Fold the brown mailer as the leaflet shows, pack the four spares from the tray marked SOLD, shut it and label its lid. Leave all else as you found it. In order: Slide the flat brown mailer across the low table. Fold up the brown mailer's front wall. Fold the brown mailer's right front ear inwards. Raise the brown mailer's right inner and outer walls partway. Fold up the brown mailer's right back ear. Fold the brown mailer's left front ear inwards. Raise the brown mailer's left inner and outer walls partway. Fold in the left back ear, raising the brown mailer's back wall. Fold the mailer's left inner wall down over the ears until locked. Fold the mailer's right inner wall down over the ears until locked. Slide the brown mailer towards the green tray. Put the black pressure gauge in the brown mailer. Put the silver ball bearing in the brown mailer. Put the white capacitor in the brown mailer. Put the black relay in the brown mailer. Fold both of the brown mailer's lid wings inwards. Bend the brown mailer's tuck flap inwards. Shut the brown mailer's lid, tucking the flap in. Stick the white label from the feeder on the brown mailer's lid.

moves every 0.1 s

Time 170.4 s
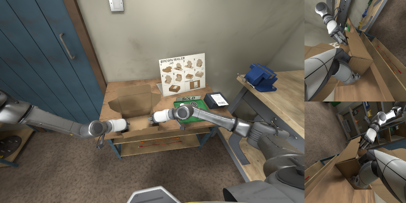C546 R505655358473584548405484475016t516537633i526570636m507568635r489545563e615604302 L452658347487585552404503471005t517460634i525440634m507439634r489453560e378552299 E491546

Rt502526489m499486494 Lt502481493
Rt502527489i498484494m499485493r500501499 Lt502482493
Rt502527488i498483494 Lt502482493
Rt503528488 Lt502482494
Rt503529487i497485495m500486493r500500499 Lt502482494
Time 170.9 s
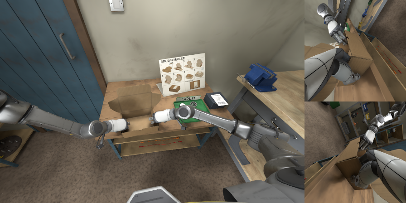C546 R505656359471583548405482474011t517539632i526566635m506566634r489546562e615605301 L452658347487585552404503471005t517460634i525440634m507439634r489453559e377552299 E491546

Rt503529487 Lt502481494
Rt502529486m500488494 Lt502481493
Rt502528487m499489495 Lt502481493
R498500498500501500500t501522490i499494497m499492496 L500505499t502481493
R497500498500503496500t500507497i500498499m500497498 Lt502481493
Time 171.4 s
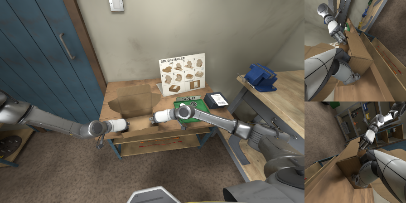C546 R506656359471583548405482474004t517542631i524561633m507563633r489546561e615604300 L452658347487585552404503471005t517461634i525440634m507439634r489453559e377552299 E491546

R496499498501505492500t500499500i500501500m501500500 Lt502481493
R495498498501507490500m500501500 Lt502481493
R496497498501507489500t500501500i500501500 Lt502481493
R497497499501507489500t500501499i500501500m500502500 Lt502481493
R498497500501507489500i500502500m500502500e487500511 Lt502481493
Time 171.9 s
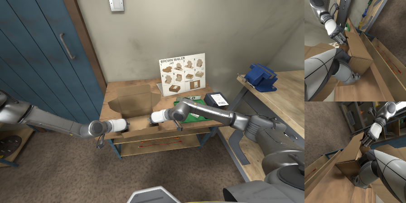C546 R505655358492585552401500485010t517537632i524563633m507564633r489546561e612599308 L452658347487585552404503471005t517460634i525440634m507439634r489453559e378552299 E491546

R499498500501505493500 Lt502481493
Lt502481493
Rt501503499 Lt502482493
Lt502482493
R500499500t499494502i501503502m500501502r500497510 Lt502482493
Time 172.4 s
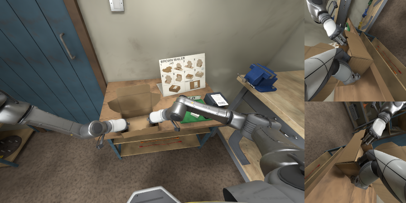C546 R505655358500585553401506489011t517538631i524564633m507565633r489546561e610600310 L452658346487585552404503471005t517460634i525440634m507439634r489453559e377552299 E491546

Rt499493503i501501502m500500503 Lt502481493
Rm500499502 Lt502482493
Ri501496500m500496500 Lt502481493
Ri500495500m500495500 Lt502481493
Rm500495500 Lt502481493
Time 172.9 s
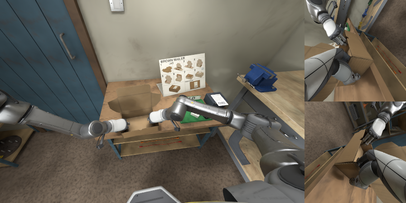C546 R505655359500585553401506489016t515531634i526563635m507563635r489543571e610600310 L452658347487585552404503471005t517461634i525440634m507439634r489453559e378552299 E491546

Ri500495500m499500500 Lt502481493
Ri500495500m500501500 Lt502481494
Rt500502500i500498500m500499500 Lt502481494
Rt501512497i499496498m500494498r500500499 Lt502481493
Rt502524492i497490495m499488494r500500497 Lt502481493
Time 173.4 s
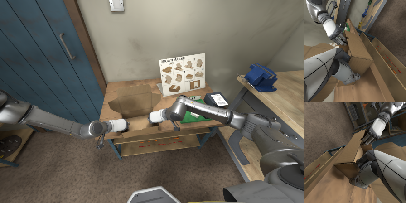C546 R505655358500585553401506489011t516534634i526560636m507562636r489543571e610600310 L452658347487585552404503471005t517460635i525440634m507439634r488453559e378552299 E491546

Rt504534485i496483492m499483490 Lt502481493
Rt504533484i496483492m499483490r500500497 Lt502482493
Rt503532485m498483491r500500497 Lt502481493
Rt503532485i497483492r500500497 Lt502481493
Rt503532485r500500497 Lt502482493
